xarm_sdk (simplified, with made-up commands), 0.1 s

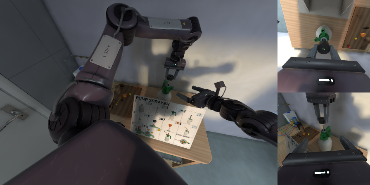R 554 145 320, 25 89 -38, 96 -27 0, 110. L 591 284 322, 0 0 -100, -57 82 0, 42. Base. Head 48 48. Camera 110 59 713, 44 50 -75, 75 -67 0
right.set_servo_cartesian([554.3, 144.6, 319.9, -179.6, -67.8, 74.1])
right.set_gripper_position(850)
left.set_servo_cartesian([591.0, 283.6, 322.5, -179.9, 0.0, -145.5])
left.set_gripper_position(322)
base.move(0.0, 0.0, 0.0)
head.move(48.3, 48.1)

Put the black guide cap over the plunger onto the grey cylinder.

right.set_servo_cartesian([554.1, 145.1, 319.9, -179.6, -67.9, 74.1])
left.set_servo_cartesian([591.8, 284.4, 319.9, -179.9, 0.2, -145.5])
left.set_gripper_position(275)
head.move(48.2, 48.1)
